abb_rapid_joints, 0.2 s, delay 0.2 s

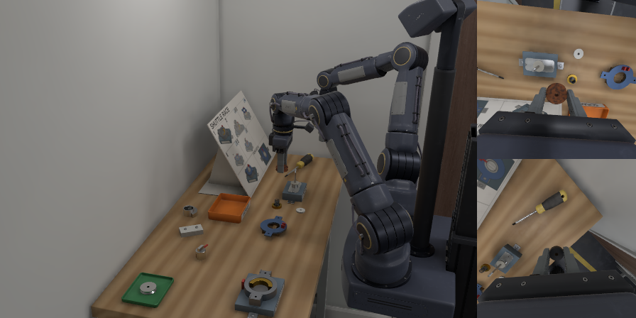R joints 67 6 39 98 -23 69 -164, 346 -455 999, 0 0 -100, -61 -80 0, 26. L joints -51 60 -4 58 -10 77 56, 438 -191 979, 0 0 -100, -8 100 0, 41. Torso joints 483. Base. Camera -4 1431 1737, 32 -86 -40, -94 -34 0
T_ROB_R: MoveAbsJ [66.9,6.2,39.1,98.4,-23.3,68.6,-163.9], vmax, fine, tool0;
T_ROB_R: g_MoveTo 26.5;
T_ROB_L: MoveAbsJ [-50.5,59.7,-4.4,58.1,-9.7,77.5,55.6], vmax, fine, tool0;
T_ROB_L: g_MoveTo 40.8;
Set_torso [482.6];
Set_base [0.0,0.0,0.0];

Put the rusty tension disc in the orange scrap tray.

T_ROB_R: MoveAbsJ [66.9,6.1,39.1,98.4,-23.2,68.6,-164.1], vmax, fine, tool0;
T_ROB_R: g_MoveTo 17.0;
T_ROB_L: MoveAbsJ [-40.9,55.2,-4.1,65.4,-13.0,72.6,47.9], vmax, fine, tool0;
T_ROB_L: g_MoveTo 31.6;
Set_base [0.0,0.1,0.0];
